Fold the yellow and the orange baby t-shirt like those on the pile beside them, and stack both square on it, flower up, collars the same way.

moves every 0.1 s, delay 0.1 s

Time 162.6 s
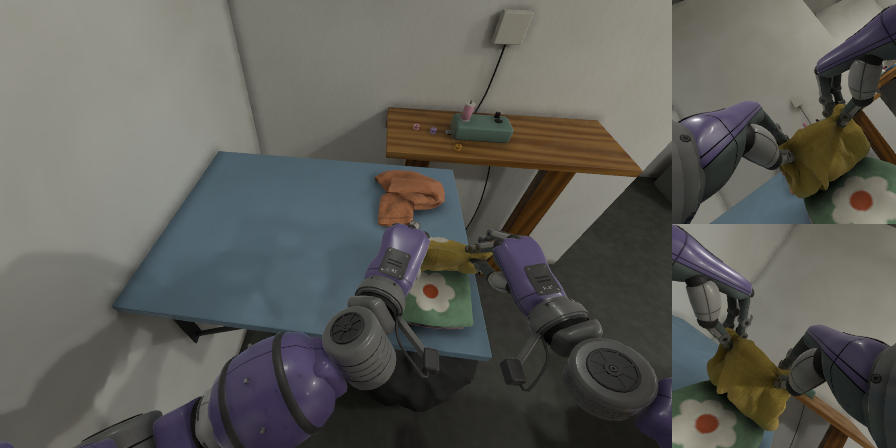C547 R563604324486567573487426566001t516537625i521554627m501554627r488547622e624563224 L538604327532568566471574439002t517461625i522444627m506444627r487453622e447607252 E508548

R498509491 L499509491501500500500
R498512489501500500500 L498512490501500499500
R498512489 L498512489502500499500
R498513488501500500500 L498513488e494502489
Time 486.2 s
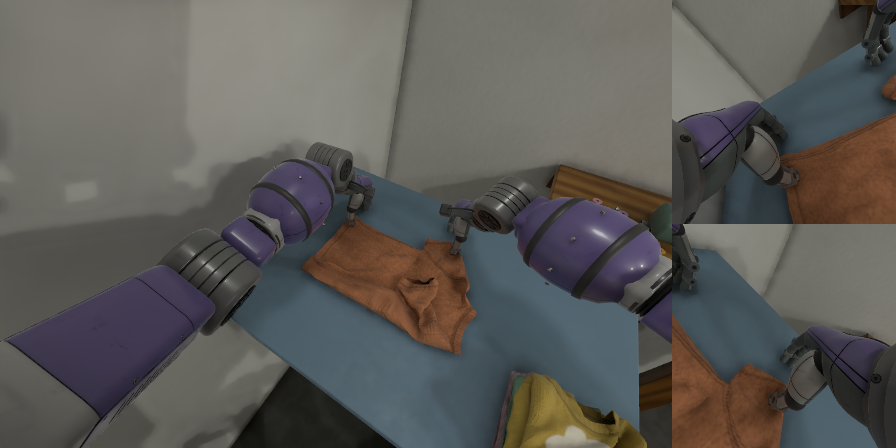C547 R571634357495600496526505597052t515513624i521580626m504580625r487581621e600570268 L518634377502600493452495413052t515487624i521419625m504419625r488419622e468577295 E508548

R499504500
hold
hold
R500501498t500506501i500495500m500496501r500495500 L499501499t500495500i500505500m500505500r500505500
Re503497500
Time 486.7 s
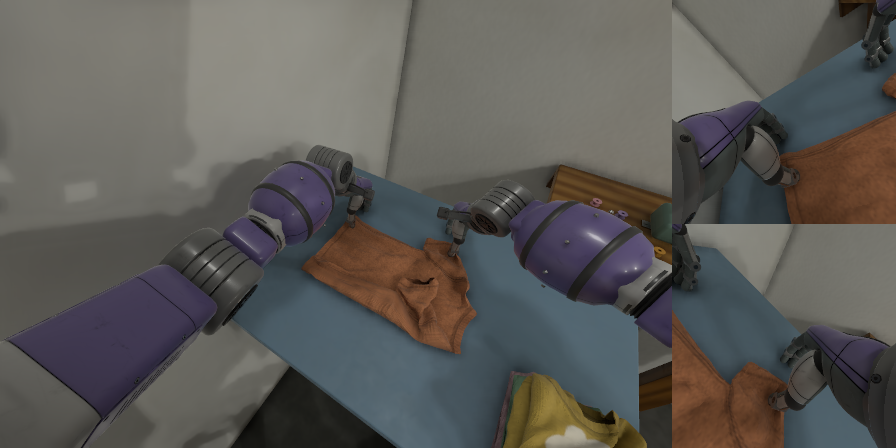C547 R571634357495600496526505597052t515513624i521580626m504580625r487581621e600570268 L518635377502600493452495413052t515487624i521420625m504419625r488419622e468577295 E508548

R499501497t500506500i500495500m500495500r500495500 L498501498t500495500i500505500m500505500r500505500
R499501497t500505500i500495500m500495500r500495500 L498501497t500496500i500505500m500505500r500506500
R499501496500500500500t500505500i500495500m500495500r500495500 L498501497t500496500i500505500m500505500r500506500
R500501497t500504500i500494500m500495500r500495500 L499501497t500496500i500506500m500505500r500506500
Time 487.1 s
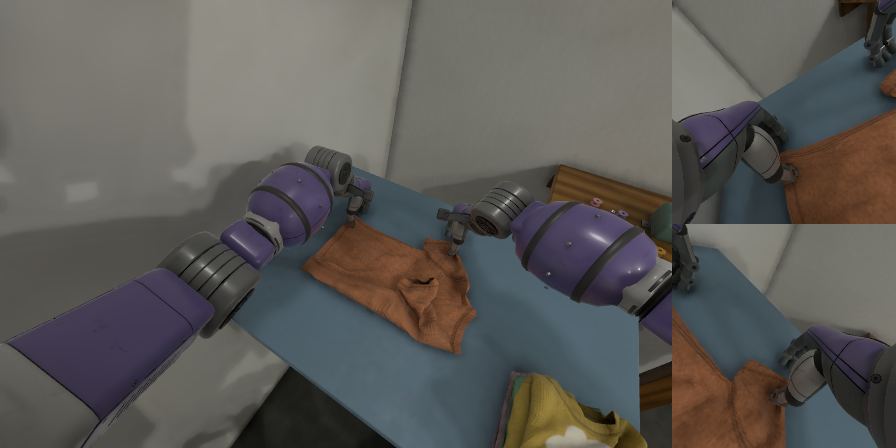C547 R570634356495600496526505597038t515520625i521573626m504574625r488574621e601570268 L518635376502600493452495413039t515481624i521426626m504426625r488426622e467579294 E508548

R500501497t500504500i500494500m500495500r500495500 L499500498t500496500i500506500m500505500r500506500
R499501497t500505500i500494500m500495500r500495500 L499500498t500496500i500506500m500505500r500506500
R499501497t500505500i500494500m500495500r500495500 L499500498500500499500t500496500i500506500m500505500r500506500
R499501497t500505500i500494500m500495500r500495500 L499500497t500496500i500506500m500505500r500506500
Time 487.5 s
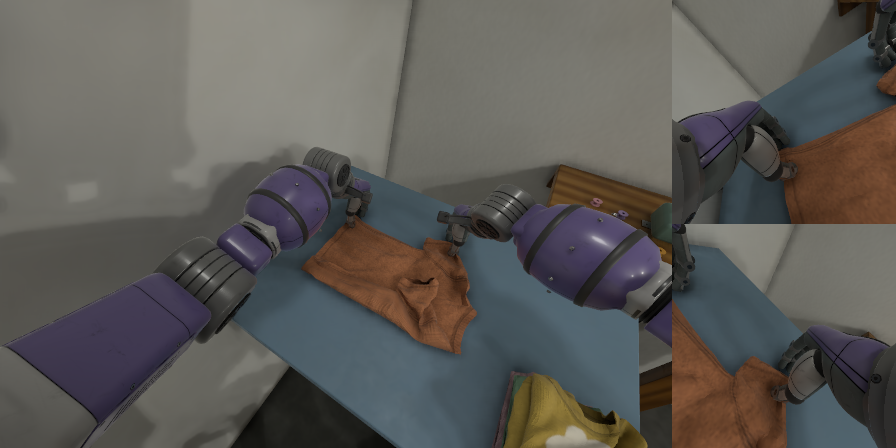C547 R570634355495600497526505597026t515526625i521566626m504568625r488568621e602570267 L517635375502600493452495413028t515476624i521434626m504432625r488434622e466580294 E508548

R499501497t500505500i500494500m500495500r500495500 L499500497t500496500i500506500m500505500r500506500
R499501497t500505500i500494500m500495501r500495500 L498500498501500500500t500495500i500506500m500505500r500506499
R499501497501500500500t500506499i500494499m500495500r500495500 L498500498t500495500i500506500m500505500r500506499
R500501497t500506500i500494500m500495500r500495500 L499501498t500495500i500506500m500505500r500506500
